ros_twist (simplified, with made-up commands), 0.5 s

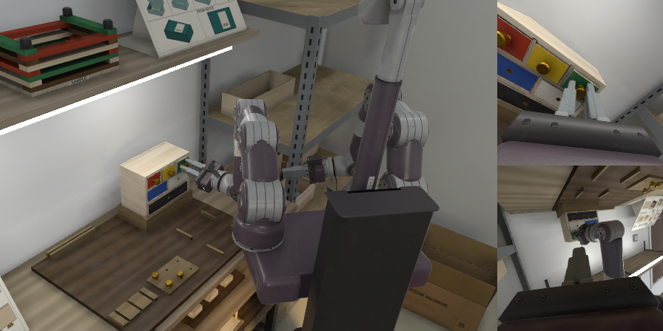R 421 0 211, 26 93 -26, -96 28 1, 0. L 533 311 187, 72 69 0, 62 -65 44, 19. Base. Camera -866 490 1042, 83 -23 -51, -22 -97 8

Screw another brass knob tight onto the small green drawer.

right_twist: {linear: {x: 0.000, y: 0.000, z: 0.000}, angular: {x: 0.00, y: 0.00, z: 0.00}}
right_gripper: {position: 0.000}
left_twist: {linear: {x: 0.000, y: 0.000, z: 0.000}, angular: {x: -0.56, y: -0.52, z: 0.00}}
left_gripper: {position: 0.030}
cmd_vel: {linear: {x: 0.000, y: 0.000}, angular: {z: 0.000}}
